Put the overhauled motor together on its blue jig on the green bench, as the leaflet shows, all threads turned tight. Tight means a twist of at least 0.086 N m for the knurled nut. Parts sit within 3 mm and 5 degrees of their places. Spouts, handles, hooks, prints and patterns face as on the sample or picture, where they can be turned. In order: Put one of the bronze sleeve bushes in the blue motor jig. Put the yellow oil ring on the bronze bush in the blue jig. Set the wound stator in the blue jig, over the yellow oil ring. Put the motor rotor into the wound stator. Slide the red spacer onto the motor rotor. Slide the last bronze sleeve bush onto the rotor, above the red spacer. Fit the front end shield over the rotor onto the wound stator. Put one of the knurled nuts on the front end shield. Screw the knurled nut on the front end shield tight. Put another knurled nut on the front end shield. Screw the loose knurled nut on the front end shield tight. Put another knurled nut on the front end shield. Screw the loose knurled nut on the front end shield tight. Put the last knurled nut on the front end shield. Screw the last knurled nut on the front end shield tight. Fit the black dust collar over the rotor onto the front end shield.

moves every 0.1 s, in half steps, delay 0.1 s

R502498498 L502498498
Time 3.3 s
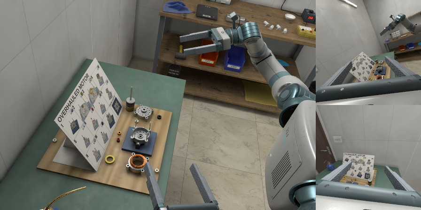C543 R544643495405529493498517599128e657678543 L529654360473507596593527524128e558733285

R502494498 L502496498
R502488498e500488500 L502488498e500490502
R502476498e500480500 L502478498e502480502
R504464498e500468500 L502466498e502468502
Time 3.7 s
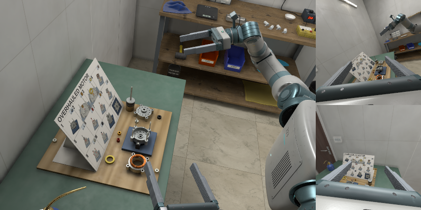C543 R544642496405529493498517599128e657676543 L529653360473507596593527524128e558731284

R504454498e500456500 L502454498e500458500
R504442498e502440502 L502442498e494446499
R502434498e502430504 L502434498e490438499
R502434498e502432502 L502436498e492440499
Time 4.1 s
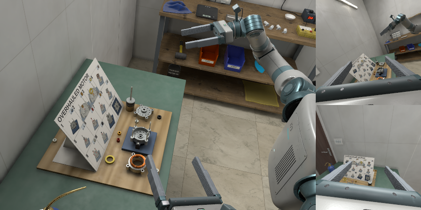C543 R544633496405529493498517599128e657667543 L529644360473507596593527524128e557722284

R502440498e500440502 L504442498e496444500
R502444498e500446500 L502446498e500448500
R502446498e500446500 L502446498e500448502
R502444498e500444500 L502444498e500446502
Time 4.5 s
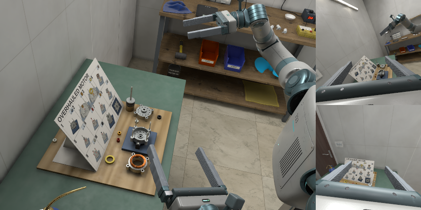C543 R544623495405529493498517599128e657657544 L529634360473507596593527524128e557712284

R504446498e500448500 L504446498e502448502
R504446498e500448500 L504446498e502448502
R504444498e500446500 L502444498e500448502
R502442498e500444500 L502442498e498446502
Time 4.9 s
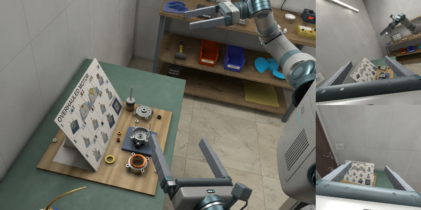C543 R544614495405529493498517599128e657648543 L529625360473507596593527524128e557703284

R502444498e498446500 L502446498e502448502
R502446498e500448500 L502448498e502450502
R502446498e500448500 L502448498e502450502
R502446498e500448500 L502446498e500448502
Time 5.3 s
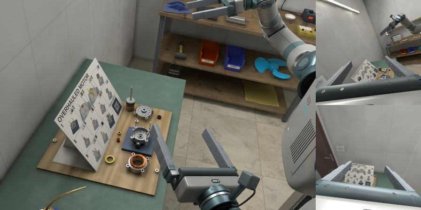C543 R544605495405529493498517599128e657639543 L529616360473507596593527524128e557694284

R502444498e500446500 L502444498e500448502
R504444498e500446500 L502444498e500448502
R504444498e500446500 L502444498e500448502
R504444498e500446500 L504444498e500448502
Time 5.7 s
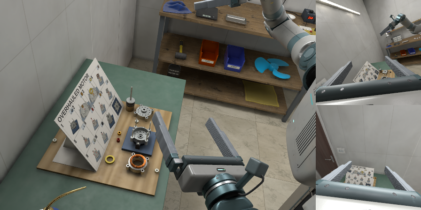C543 R544596496405529493498517599128e657630543 L529607360473507596593527524128e557685284

R502446498e500448500 L504446498e502448502
R502452498e498456498 L504452498e508454503
R502460498e498468496 L502462498e512464505
R504472498e498478498 L502474498e511476505
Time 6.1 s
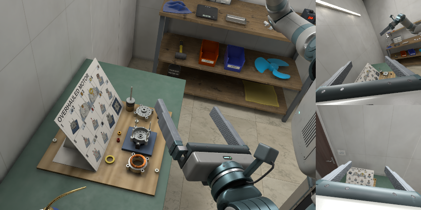C543 R544588496405529493498517599128e657622543 L529599360473507596593527524128e558677284

hold
hold
R502496498 L502496496
hold
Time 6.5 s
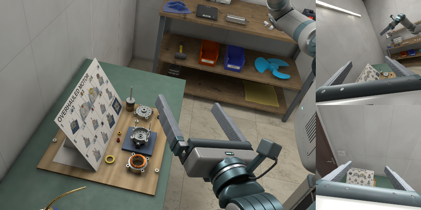C543 R544586496405529493498517599128e657621543 L529597360473507596593527524128e559675285

hold
hold
B500499501
B500493507
B500483519
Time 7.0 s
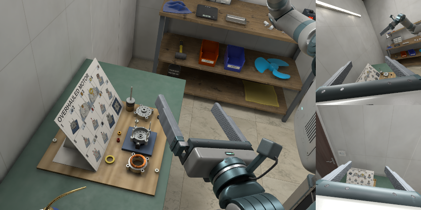C543 R543586495405529493498517599128e656621544 L529597360473507596593527524128e559675285

B500471533
B500460545
B501450554
B502443562
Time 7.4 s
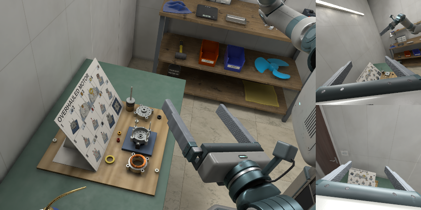C543 R534586495406529483488517598128e638621558 L534597359463507593590527534128e574675289

B502437569
B502435573
B503434574
B503436572
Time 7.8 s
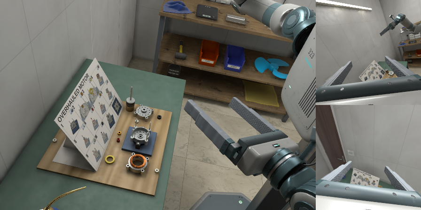C543 R517586496411529464468517593128e605620578 L544597363445507583582527551128e598675302

B503439568
B502444562
B501452554
B500462544
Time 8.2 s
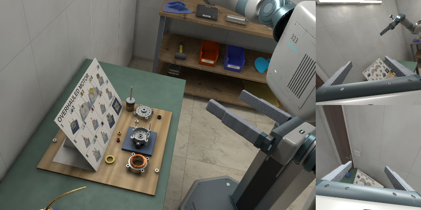C543 R500586493420529448451517585128e573620590 L552597368430507571570527566128e617675317

B500472531
B500484518
hold
hold
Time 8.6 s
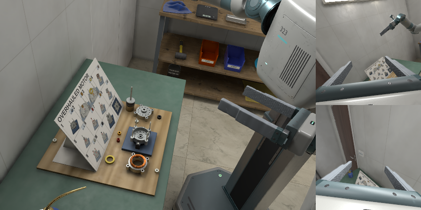C543 R493586491424529441444517581128e561620592 L556597370425507565564527572128e623675322

hold
hold
hold
hold
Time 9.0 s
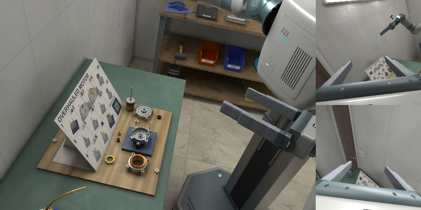C543 R494586489424529442444517581128e562621592 L556597368425507565565527572128e623675322

hold
hold
hold
hold
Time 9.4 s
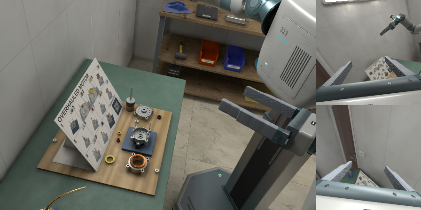C543 R493586490424529442444517581128e562621592 L556597369425507565565527571128e622675322

R504500500
R502504498500500498500
R500514496500500496500
R497522492499502492500e491506495
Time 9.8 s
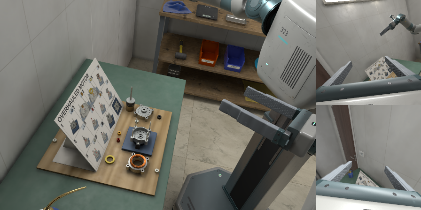C543 R493587490425530442444517581128e561621592 L556597369425507565565527571128e623675322

R495534488499502490500e489516491
R493544485499502488500e487516487
R492558481499502484500e487520485
R492566479500504480500e480522484
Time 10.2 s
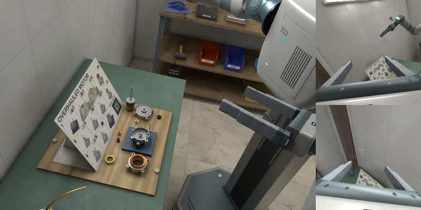C543 R492593488426534442446521581128e560624590 L556597369425507565565527571128e622675322

R494574474500504478500
R495582468500504478500
R497592462502504476500
R500598458502502474500
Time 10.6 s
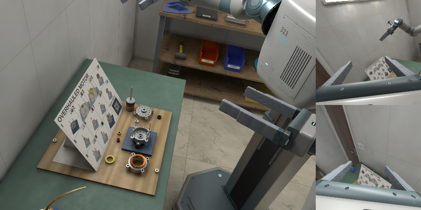C543 R490606483429543444451528583128e556628586 L556597369425507565565527571128e623675322

R506604453503502472500e467530465
R512608451505504471500e464532461
R517610446508504473500e462528457
R523612444508504473500e462530453
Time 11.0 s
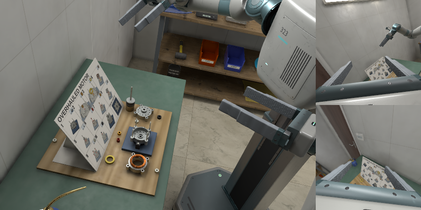C543 R491624475436555446458534584128e550633580 L556597369425507565565527571128e623675322

R529614441510502473500e459528452
R535612441512502473500e457528450
R539610442514502475500e455522446
R545608444514502477500e459524446
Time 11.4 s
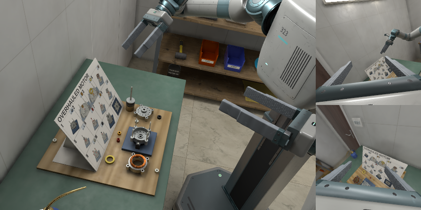C543 R495644465445567451465535587128e544638572 L556597369425507565565527571128e623675322

R549604447516500480500e461522445
R552600451516500482500e461518443
R554594455519500484500e459514444
R555590461519500486500e461510443
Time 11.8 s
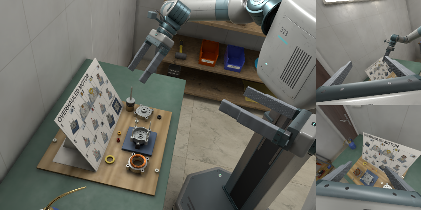C543 R503662456453578458469530590128e537641562 L556597369425507565565527571128e623675322

R553584467519500488500e463508443
R554578473519500490500e465506445
R550570479520500494500e465502447
R547564486520498496500e469500451
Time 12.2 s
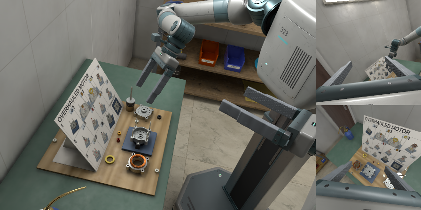C543 R511677451458585467471522593128e531642553 L556597369425507565565527572128e623675322

R543558490518498498500e472498452
R540552494518498498500e474498454
R534546499516500501500e474494458
R530540501514500501500e479494464
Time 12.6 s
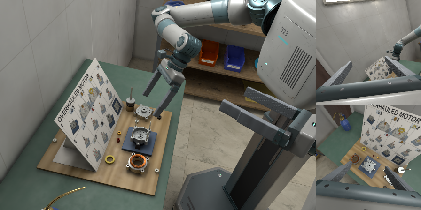C543 R518687449459588476471512595128e526642545 L556597369425507565565527572128e623675322

R526534504512500503500e481492468
R523528506512498503500e483494471
R518522504510498503500e486494475
R515518507508498503500e488494481
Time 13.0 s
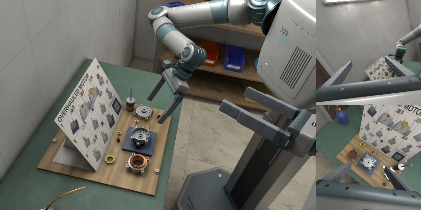C543 R522693449458589483470504595128e524641540 L556597369425507565565527571128e623675322

R511512505506500501500e491494485
R508508503504500502500e493496489
hold
hold
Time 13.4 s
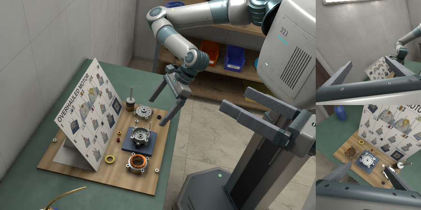C543 R524695450457589486470500595128e522641538 L556597369425507565565527571128e623675322

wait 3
R502498502
R504498504
hold
hold
R502498502
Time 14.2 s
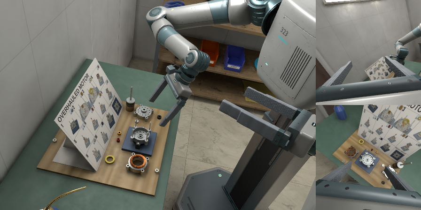C543 R524695450457589486470500595128e522641538 L556597369425507565565527571128e623675322

hold
hold
R490492501500502502460
R474490502500506502460
R444504505498514504460
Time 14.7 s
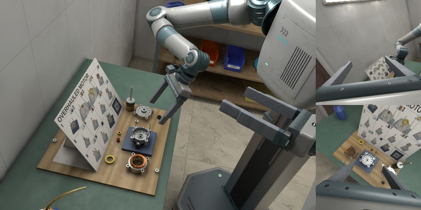C543 R523695450456589487471500596088e522640538 L556597369425507565565527571128e623675322

R419524510499522508460
R397542512497528510460
R385550513497530512473e506510501
R381554513497530512500e503510494
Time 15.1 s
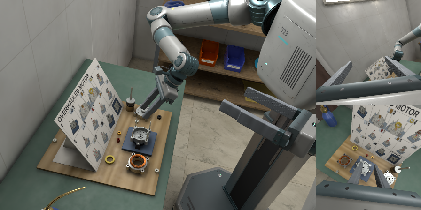C543 R507700451451587493485500599025e523641539 L556597369425507565565527571128e623675322

R385558513499530512500e501514486
R409570510499524510500
R438580508499516508500
R468574505
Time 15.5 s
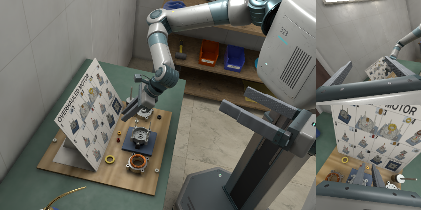C543 R490712453445584500500500600025e524645537 L556597368425507565565527572128e623675322

R490558501
R500534500
hold
hold
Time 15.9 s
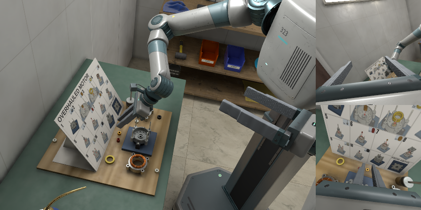C543 R488720453444583501501500600025e526649537 L556597369425507565565527571128e623675322

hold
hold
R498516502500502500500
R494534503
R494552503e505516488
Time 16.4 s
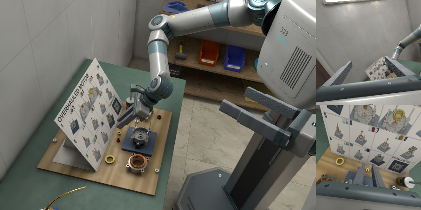C543 R488722453444583501502500600025e527650536 L556597369425507565565527571128e623675322

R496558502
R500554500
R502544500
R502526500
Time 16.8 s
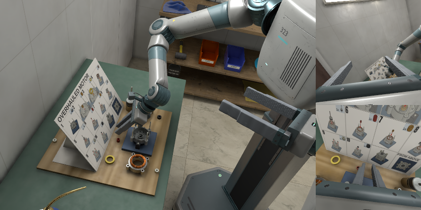C543 R487732453444583501502500600025e528653534 L556597369425507565565527571128e623675322

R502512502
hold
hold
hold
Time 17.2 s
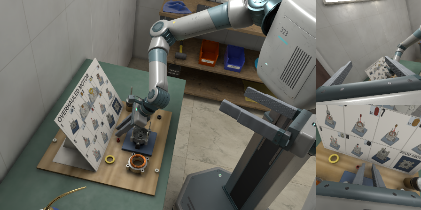C543 R487734453444583501502500600025e529654534 L556597369425507565565527571128e623675322

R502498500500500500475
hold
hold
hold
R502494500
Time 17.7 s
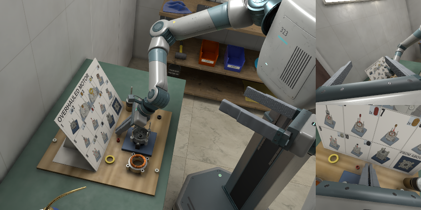C543 R487734454444583501501500600004e529654535 L556597369425507565565527571128e623675322

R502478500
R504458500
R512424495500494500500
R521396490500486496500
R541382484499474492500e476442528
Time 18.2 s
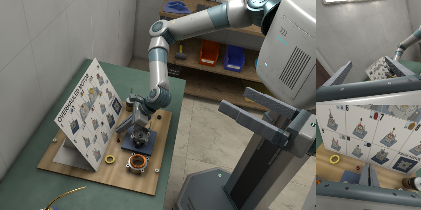C543 R487728453441581501500499600004e528652536 L556597368425507565565527572128e623675322

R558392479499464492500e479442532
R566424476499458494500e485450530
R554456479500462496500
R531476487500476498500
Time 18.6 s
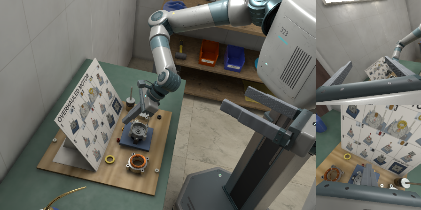C543 R496711449445583489480500598000e525643541 L557597369425507565565527571128e623675322

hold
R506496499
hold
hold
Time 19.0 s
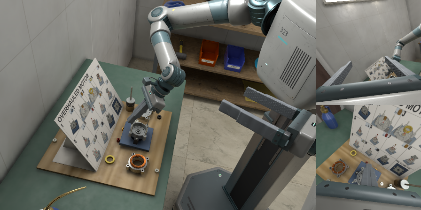C543 R499709448446583485473500596000e525642542 L556597369425507565565527571128e623675322

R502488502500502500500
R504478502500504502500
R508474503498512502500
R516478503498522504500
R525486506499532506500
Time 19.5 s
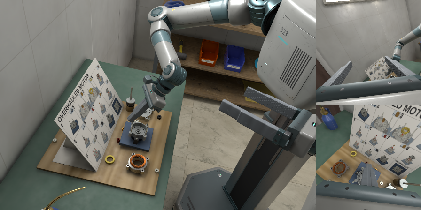C543 R499707448445582487476500597000e524642540 L556597369425507565565527571128e622675322

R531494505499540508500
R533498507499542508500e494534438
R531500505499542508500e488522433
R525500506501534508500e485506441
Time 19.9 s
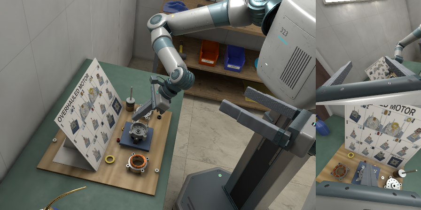C543 R504706449440580499499501600000e524648531 L556597369425507565565527571128e622675322

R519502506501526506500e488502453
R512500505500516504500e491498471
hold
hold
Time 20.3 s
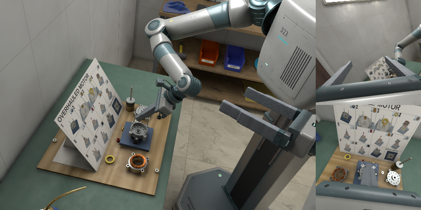C543 R507706450438578507513501599000e522648525 L556597368425507565565527571128e623675322

hold
R502498502500500500540
R502498500500500500540
R502498500500500500540
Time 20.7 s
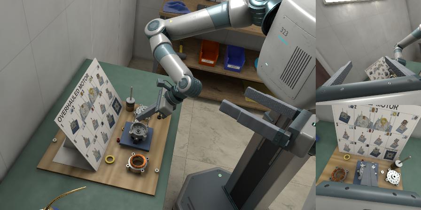C543 R507706450438578508514501599015e522648525 L556597369425507565565527571128e623675322

R502498500500500500540
R500498502500500500540
R500498502500500500540
R500498502500500500540
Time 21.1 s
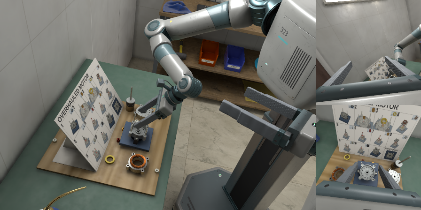C543 R507706450438578508514501599095e522648525 L556597368425507565565527571128e623675322

hold
R502500502
R502504502
R502512502e496494496
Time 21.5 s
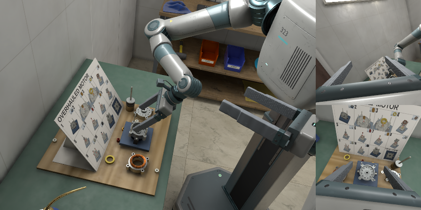C543 R507706450438578508514501599120e522649525 L556597368425507565565527571128e623675322

R502524502e489486493
R502536500e487482489
R502548502e487482485
R502558502e488486483
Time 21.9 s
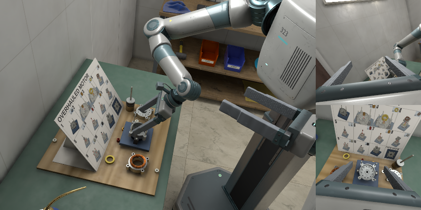C543 R507712450438578508514501599120e520646523 L556597368425507565565527571128e623675322

R500562502e488488481
R500564502e490490479
R502558502e490488475
R502552502e494496478
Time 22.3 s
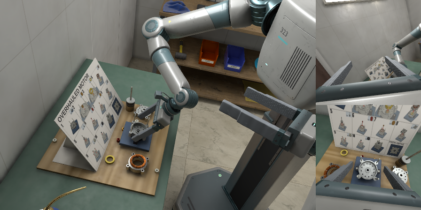C543 R507723450438578508514501599120e519645519 L556597368425507565565527571128e623675322

R502540502
R502530502
R502516502
hold
